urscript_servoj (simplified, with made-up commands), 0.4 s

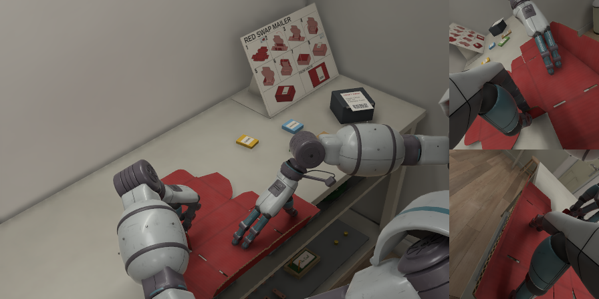R joints 64 43 -55 107 69 -61 -39, 636 -80 7, 13 -3 -99, 11 99 -2, 119, tips 24 -32 143, 34 159 137, 6 168 143. L joints 69 28 -36 82 76 -85 -58, 762 127 64, 1 0 -100, -3 100 0, 2, tips 21 -41 152, 26 -58 153, 7 -68 120. Torso joints 443. Base. Camera -90 835 1154, 56 -57 -60, -71 -70 0
right: servoj([1.1228, 0.7454, -0.9537, 1.8673, 1.2108, -1.0698, -0.6743])
right: rq_move(0)
right: set_thumb([0.024, -0.032, 0.143])
right: set_index([0.034, 0.159, 0.137])
right: set_middle([0.006, 0.168, 0.143])
left: servoj([1.2103, 0.4973, -0.6273, 1.4386, 1.3351, -1.4851, -1.0155])
left: rq_move(251)
left: set_thumb([0.021, -0.041, 0.152])
left: set_index([0.026, -0.058, 0.153])
left: set_middle([0.007, -0.068, 0.120])
set_torso([0.443])
set_base([0.000, 0.000, 0.0000])

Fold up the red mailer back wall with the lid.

right: servoj([1.1096, 0.7452, -0.9528, 1.8517, 1.2214, -1.0505, -0.6935])
right: set_thumb([0.027, -0.034, 0.143])
right: set_index([0.034, 0.159, 0.138])
right: set_middle([0.006, 0.167, 0.143])
left: servoj([1.1963, 0.5231, -0.6477, 1.5288, 1.2927, -1.4948, -0.9710])
left: rq_move(255)
left: set_thumb([0.024, -0.064, 0.144])
left: set_index([0.030, -0.038, 0.142])
set_base([0.000, 0.000, -0.0002])
